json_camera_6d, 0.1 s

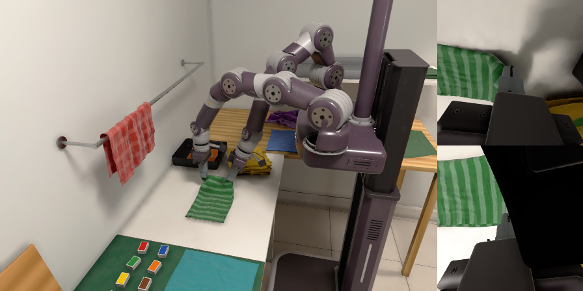R 52 135 1284, -34 80 49, 17 -46 87, 2. L -65 124 1322, 4 90 44, 33 -43 84, 2. Base. Camera 1565, -5 -88 -48
{"right": {"position": [0.052, 0.135, 1.284], "rotation": [-0.924, -0.381, -0.022, 0.170, -0.463, 0.870], "gripper": 0.002}, "left": {"position": [-0.065, 0.124, 1.322], "rotation": [-0.943, -0.113, 0.312, 0.329, -0.428, 0.842], "gripper": 0.002}, "base": [0.000, 0.000, 0.000]}

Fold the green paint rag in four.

{"right": {"position": [0.046, 0.132, 1.263], "rotation": [-0.930, -0.366, -0.030, 0.153, -0.461, 0.874], "gripper": 0.000}, "left": {"position": [-0.072, 0.121, 1.299], "rotation": [-0.943, -0.111, 0.313, 0.329, -0.443, 0.834], "gripper": 0.000}, "base": [0.000, 0.000, 0.000]}
